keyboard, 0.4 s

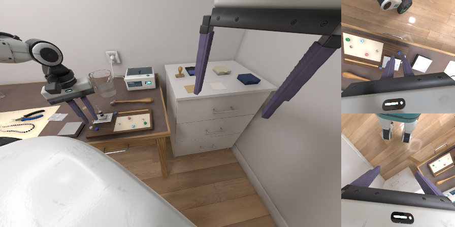R 123 141 195, 0 100 0, -83 0 55, 128. L -343 354 338, 0 100 0, -84 0 -54, 24. Camera 450, 0 69 72, 100 0 0

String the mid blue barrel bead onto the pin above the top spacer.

L> a1 f30 s3 q1
